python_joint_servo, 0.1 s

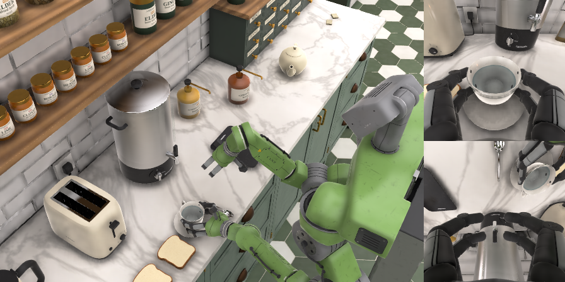R joints -25 -6 64 74 116 134 62, 560 -44 216, 47 -4 -88, 8 100 0, 31, tips 18 -23 130, 18 23 130, -18 23 131, -18 -23 130. L joints -20 -41 51 75 131 25 -51, 559 86 58, 94 -9 -34, -9 -100 0, 81, tips 18 48 146, 18 -49 147, -18 -42 146, -18 41 146. Torso joints 803. Camera -60 934 1526, 38 -59 -72, -84 -54 0
right.servo_j([-0.428, -0.108, 1.114, 1.292, 2.021, 2.347, 1.083])
right.gripper.move(0.031)
right.move_thumb(0.018, -0.023, 0.130)
right.move_index(0.018, 0.023, 0.130)
right.move_middle(-0.018, 0.023, 0.131)
right.move_ring(-0.018, -0.023, 0.130)
left.servo_j([-0.356, -0.710, 0.898, 1.310, 2.295, 0.435, -0.890])
left.gripper.move(0.081)
left.move_thumb(0.018, 0.048, 0.146)
left.move_index(0.018, -0.049, 0.147)
left.move_middle(-0.018, -0.042, 0.146)
left.move_ring(-0.018, 0.041, 0.146)
torso.move(0.803)

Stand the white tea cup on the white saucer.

right.servo_j([-0.427, -0.108, 1.115, 1.292, 2.021, 2.348, 1.082])
right.move_index(0.018, 0.024, 0.131)
right.move_ring(-0.018, -0.023, 0.131)
left.servo_j([-0.346, -0.703, 0.887, 1.294, 2.305, 0.405, -0.886])
left.gripper.move(0.066)
left.move_thumb(0.018, 0.015, 0.140)
left.move_index(0.018, -0.003, 0.136)
left.move_middle(-0.018, 0.003, 0.132)
left.move_ring(-0.018, -0.003, 0.132)
